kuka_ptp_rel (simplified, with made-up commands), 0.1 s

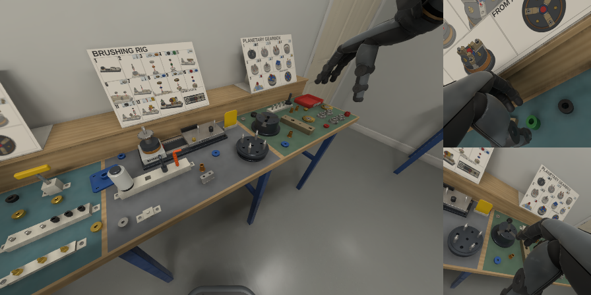R joints 88 102 -50 118 104 -80 34, 510 -291 1209, 0 0 -100, 99 17 0, 96, tips 17 -13 122, 29 106 123, 6 107 125, -18 107 121. L joints -26 66 47 89 59 -72 14, 342 774 948, 1 0 -100, -75 -66 -1, 38, tips 17 -19 124, 26 -74 125, 6 -74 124, -13 -40 67. Torso joints 580. Base. Head 0 42. Camera 134 0 1342, 74 0 -67, 0 -100 0

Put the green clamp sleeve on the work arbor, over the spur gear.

L: PTP_REL {A1 0.19, A2 -0.15, A3 -0.47, A4 -0.33, A5 -0.15, A6 0.47, A7 -0.14}
L: GRIP(38.3)
